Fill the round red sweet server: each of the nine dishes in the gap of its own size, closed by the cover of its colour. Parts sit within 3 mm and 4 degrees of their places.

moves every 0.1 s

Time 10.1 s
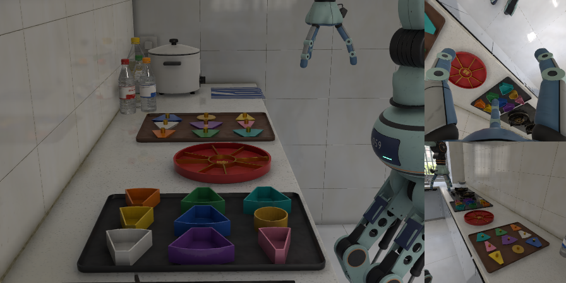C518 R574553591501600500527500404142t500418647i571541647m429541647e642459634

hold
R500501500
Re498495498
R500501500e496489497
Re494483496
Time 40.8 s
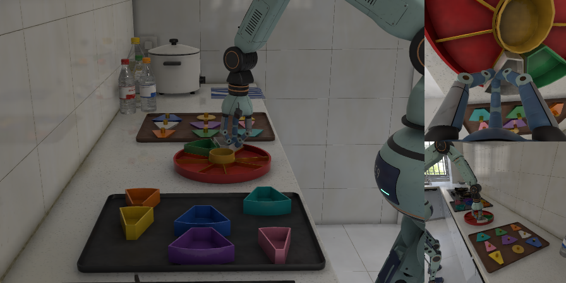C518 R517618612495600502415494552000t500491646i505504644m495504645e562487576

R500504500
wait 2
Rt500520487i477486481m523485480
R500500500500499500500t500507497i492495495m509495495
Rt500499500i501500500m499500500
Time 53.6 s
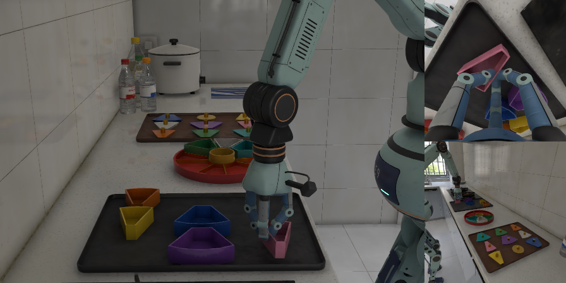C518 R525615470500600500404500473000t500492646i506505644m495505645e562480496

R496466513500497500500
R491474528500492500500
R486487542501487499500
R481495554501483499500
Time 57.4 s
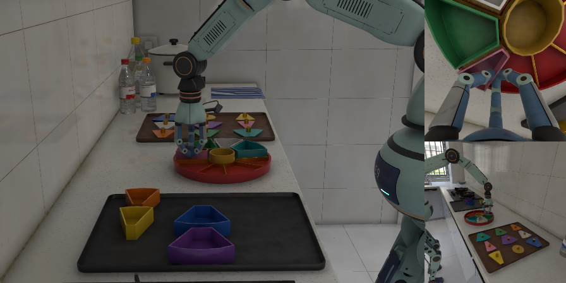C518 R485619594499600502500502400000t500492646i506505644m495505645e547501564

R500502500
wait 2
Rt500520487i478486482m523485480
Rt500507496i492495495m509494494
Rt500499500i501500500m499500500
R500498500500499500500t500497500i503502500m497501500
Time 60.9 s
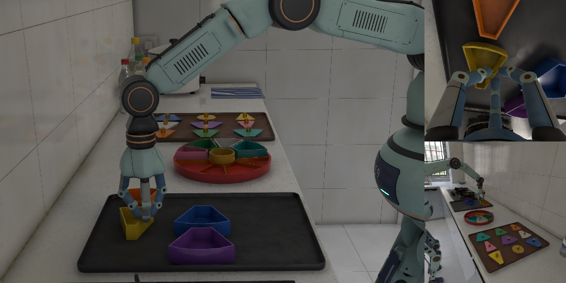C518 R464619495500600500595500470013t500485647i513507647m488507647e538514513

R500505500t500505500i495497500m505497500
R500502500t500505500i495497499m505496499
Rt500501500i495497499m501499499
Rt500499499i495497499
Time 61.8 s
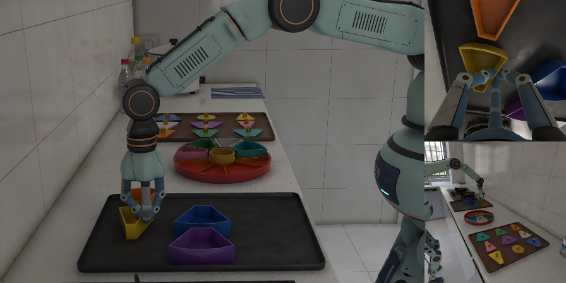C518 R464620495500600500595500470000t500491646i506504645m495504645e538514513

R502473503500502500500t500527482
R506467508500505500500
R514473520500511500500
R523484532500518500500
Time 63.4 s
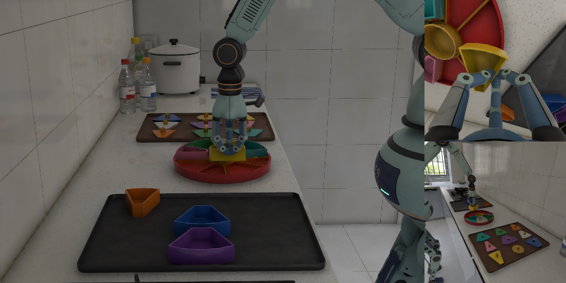C518 R513606564500600503492503400000t500492646i505504645m495504645e561472548

R533502548501527499500
R529504542501523499500
R521505530501517499500
R512505518501510499500
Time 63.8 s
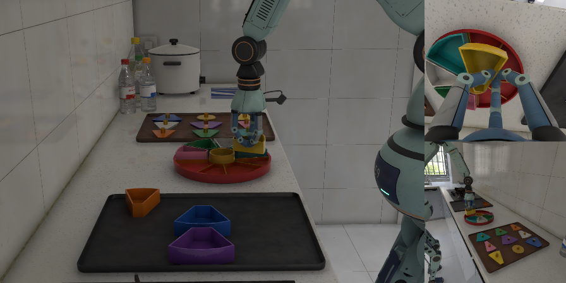C518 R525607582501600503458503409000t500492646i505504645m495504645e566471558

R505504508501504499500
hold
hold
hold
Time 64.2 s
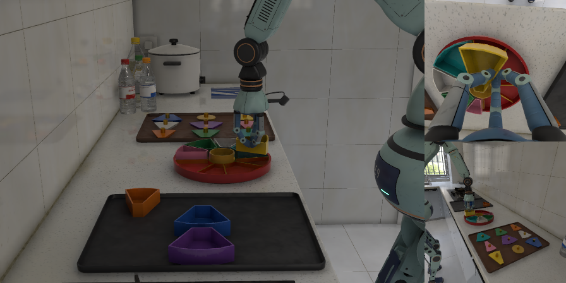C518 R527608584502600504455504411000t500492646i505504645m495504645e566472559

hold
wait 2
R501507500499501501500
R501514499498502502500
R501515499
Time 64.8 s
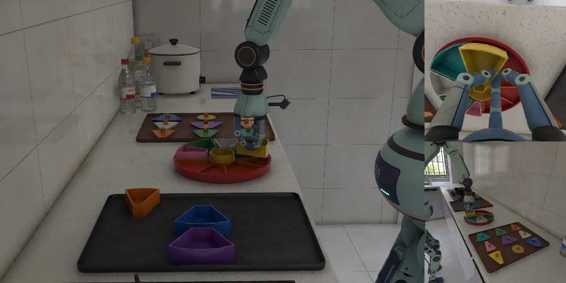C518 R527611583501600502454503411000t500492646i505504645m495504645e565474560

R500511500
R500509500
R500509500
R500509500
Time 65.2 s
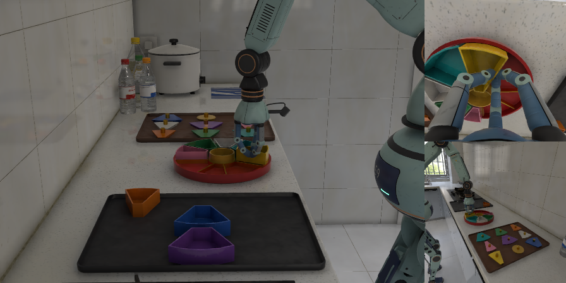C518 R527616583500600502453502412000t500492646i505504645m495504645e562477562

R500508500
R500506500
R500504500
hold
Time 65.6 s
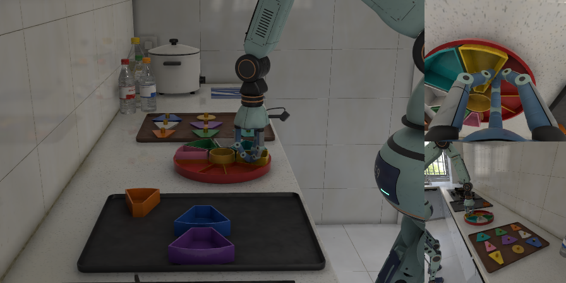C518 R527619583500600502453502412000t500492646i505504645m495504645e561479562

hold
Rt500520487i476485480m524485480
Rt500507496i491495494m509494494
R500500500500501500500t500499500i501500500m499500500
R500499500t500497500i503501500m497501500
R500493500t500496500i504502500m496502500
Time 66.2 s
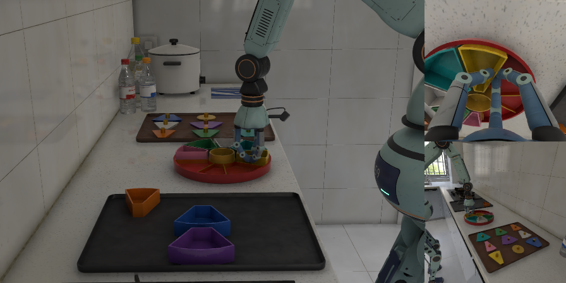C518 R527619583500600502453502412004t500488646i508506646m493506646e561479562

R499486498500501500500t500489500i509505500m490505500
R496480489500505500500t500490500i509504501m489505501
R492479477500510500500t500494500m492503501
R486487463500515500500t500499500
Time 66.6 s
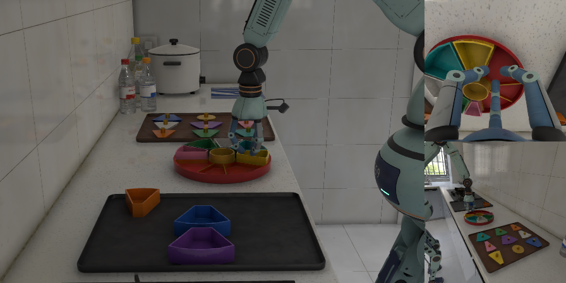C518 R524611576500600502443502418024t500479646i516510646m483510647e564473557

R481495451499520500500
R478500444499523500500
R477501441499525500500
R477500440499525500500
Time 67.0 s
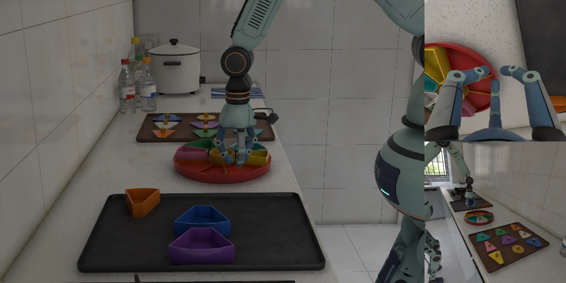C518 R515610552501600502419502442024t500479646i517510647m483510647e560473544

R477500442499525501500
R477500441498525501500
R477500440498525501500
R477500441499525501500
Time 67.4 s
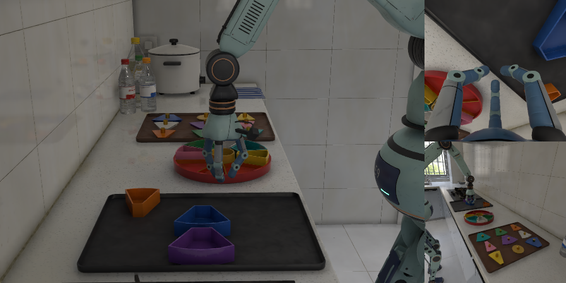C518 R505610527501600501403501475024t500479646i517510647m483510647e556476530

R477500441499525500500
R477500440499525500500
R477501440499525501500
R477501440499526501500
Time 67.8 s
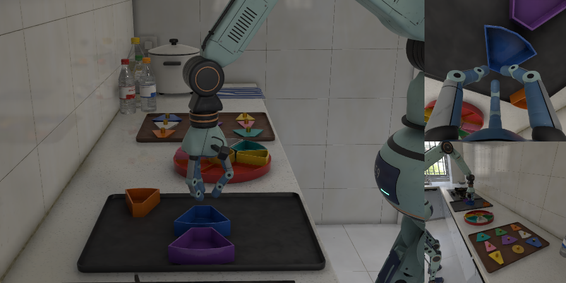C518 R495610501501600501401501513024t500479646i517510647m483510647e552483517

R477500441499525501500
R479502446499523501500
R482504452499520501500
R486506466499515501500
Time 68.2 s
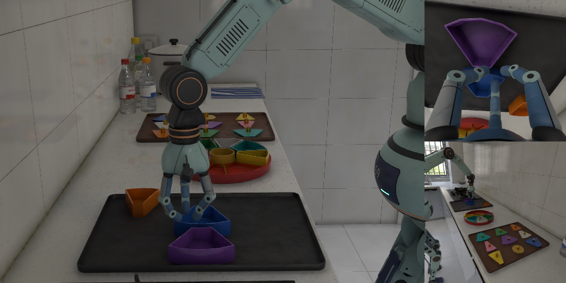C518 R486611478500600501410500544024t500479646i517510647m483510647e549493505

R491506478499510501500
R496504491
hold
hold
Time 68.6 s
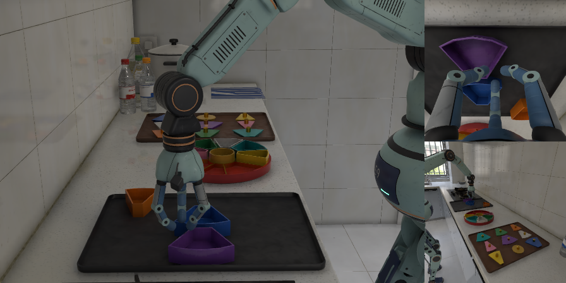C518 R485613475500600500413500549024t500479646i517510647m483510647e548497502

hold
R501508499t500505500i496498500m504497500
R502515498
R502515499t500505500i496497500m505497500
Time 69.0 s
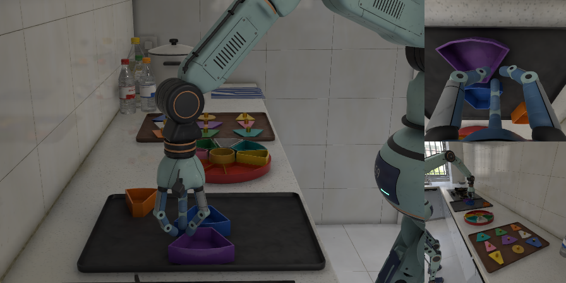C518 R485617474500600500413500549017t500483646i514508647m486508647e547498501

R501513500t500505500i495497500m505498500
R500509500t500505500m505498500
R500505500t500505500i495497500m505497500
Rt500505500i495497500m505497500
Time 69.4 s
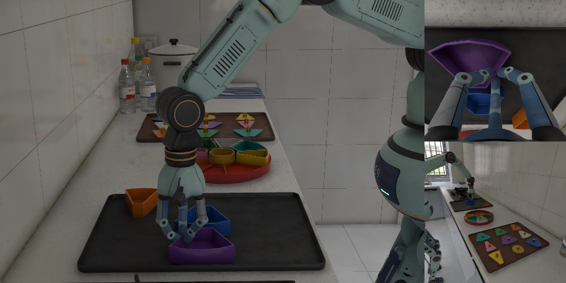C518 R485620474500600500413500549006t500489647i510506647m491506647e546501501

Rt500503500i495497499m503498499
Rt500499500i494496499m500499499
Rt500510494i487491491m513491491
Rt500521487i476485480m525484480
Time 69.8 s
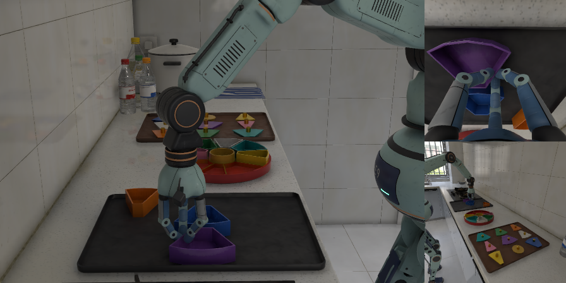C518 R485620474500600500413500549001t500490646i505504646m493504646e546501501

R500499500t500529480i470481470m533481470
R500491500i471482472
R500482501t500527482i470482471
R501472505500499500500t500526482m530482472
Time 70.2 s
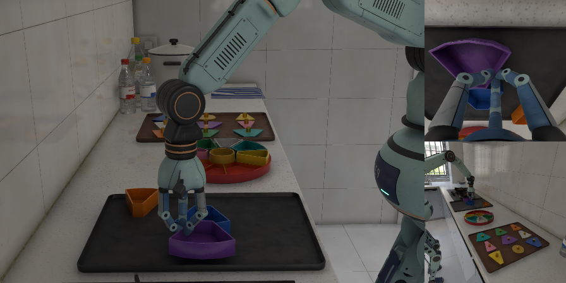C518 R485615475500600500413500549000t500491646i505504646m495504645e547498501

R503466513500498499500
R506473528500495499500
R510486544500493499500
R513495556500491499500
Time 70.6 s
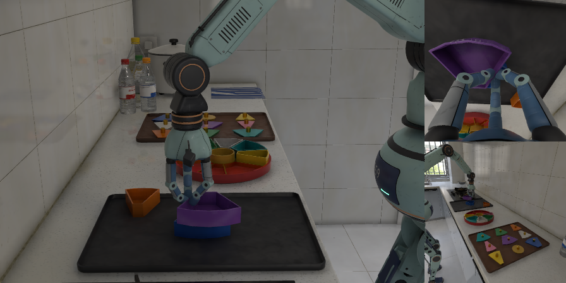C518 R488606486500600500410500543000t500491646i505504646m495504645e551488508

R514498562500490499500
R515500565500489499500
R515500564500489499500
R515499565500489499500
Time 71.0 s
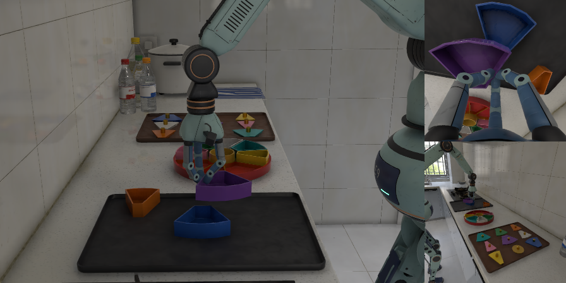C518 R495606517501600499404501526000t500491646i505504646m495504645e553480522

R515499564501489498500
R515500564501489498500
R515500564501489499500
R515500564501489499500
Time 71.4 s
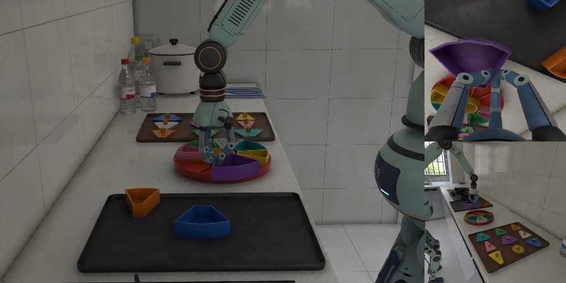C518 R502606544502600499401502510000t500491646i505504646m495504645e556477537

R515500564501489499500
R514501561501490499500
R513503555501491499500
R509505539501494499500
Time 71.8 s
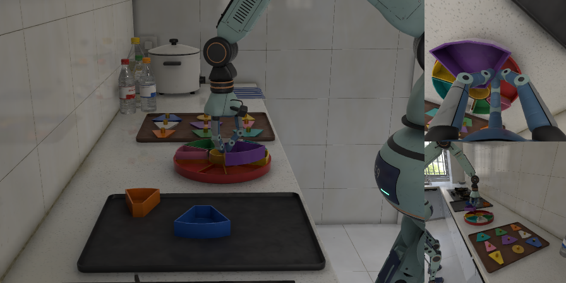C518 R508607569503600500400503496000t500491646i505504646m495504645e558476550

R505506524501496499500
R502504511
hold
hold
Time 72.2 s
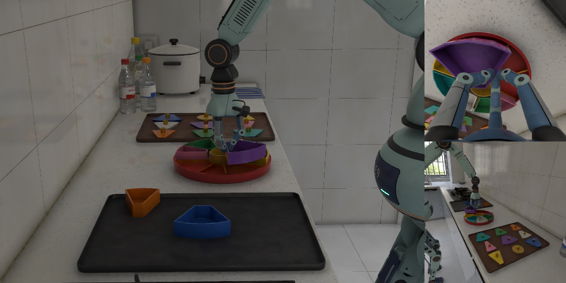C518 R509608573504600500400504493000t500491646i505504646m495504645e558478554

hold
hold
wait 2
R500508500499499499500
R500515500
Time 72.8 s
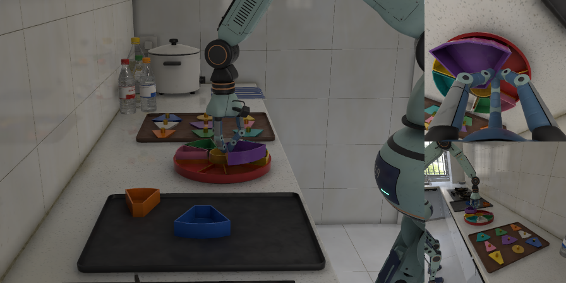C518 R509609573504600500400504493000t500491646i505504646m495504645e557479554

R499515500
R499510499
R500509499
R500509500
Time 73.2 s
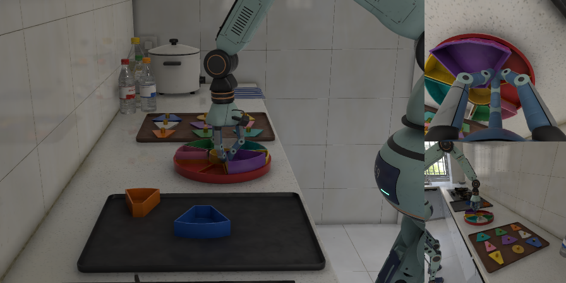C518 R509615573505600500400505492000t500491646i505504646m495504645e555483555

R500508500
R501508500
R501506500
R500504500
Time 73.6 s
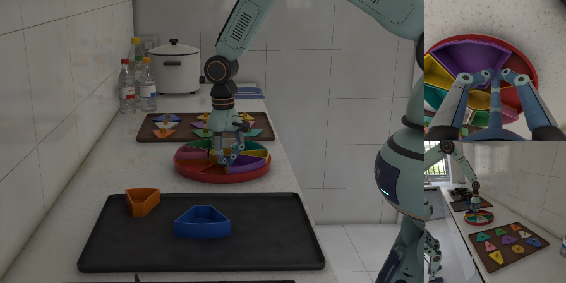C518 R509618573505600500400505492000t500491646i505504646m495504645e553485555

hold
hold
hold
Rt500514492i483490488m517490488
Rt500499500i499500500m501500500
